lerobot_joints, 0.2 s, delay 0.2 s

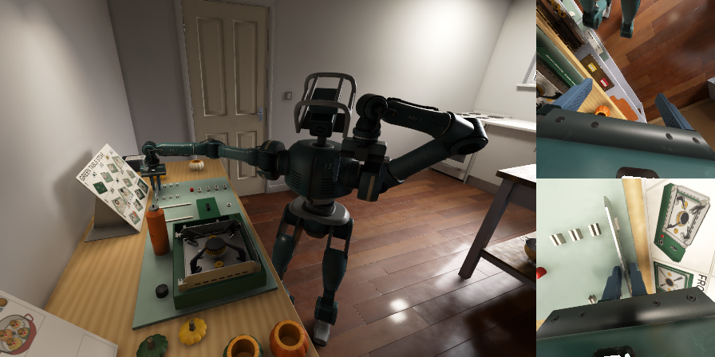R joints 102 97 -95 50 -95 94 -91, 225 -771 48, 1 0 -100, 70 -72 0, 16. L joints 155 42 -110 107 142 -102 62, 309 171 327, 0 0 -100, 0 100 0, 110. Torso joints 314. Base. Camera 991 194 618, -83 -37 -42, -42 91 2
{"right_j1.pos": 101.8, "right_j2.pos": 96.8, "right_j3.pos": -94.7, "right_j4.pos": 50.1, "right_j5.pos": -95.4, "right_j6.pos": 94.3, "right_j7.pos": -91.1, "right_grip.pos": 15, "left_j1.pos": 154.7, "left_j2.pos": 41.6, "left_j3.pos": -110.1, "left_j4.pos": 106.6, "left_j5.pos": 141.7, "left_j6.pos": -101.9, "left_j7.pos": 61.9, "left_grip.pos": 100, "t1.pos": 314.4, "forward.pos": 0.0, "left.pos": 0.0, "turn_left.pos": 0.0}

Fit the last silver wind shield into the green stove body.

{"right_j1.pos": 101.8, "right_j2.pos": 96.8, "right_j3.pos": -94.5, "right_j4.pos": 50.2, "right_j5.pos": -95.5, "right_j6.pos": 94.4, "right_j7.pos": -91.1, "right_grip.pos": 0, "left_j1.pos": 154.7, "left_j2.pos": 41.6, "left_j3.pos": -110.1, "left_j4.pos": 106.6, "left_j5.pos": 141.7, "left_j6.pos": -101.9, "left_j7.pos": 61.9, "left_grip.pos": 100, "t1.pos": 314.4, "forward.pos": 0.0, "left.pos": 0.0, "turn_left.pos": 0.0}
